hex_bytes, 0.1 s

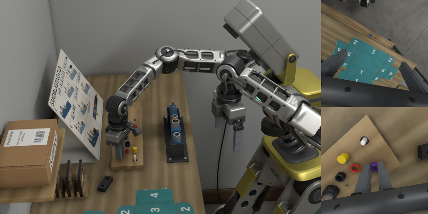R -180 1203 1540, 0 100 0, -37 0 -93, 15. L 162 889 1214, 0 100 0, 32 0 -95, 110. Camera 1244, -2 55 84, 100 3 0

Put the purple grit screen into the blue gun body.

80E7F57A3800800800E8B800800800800800800000
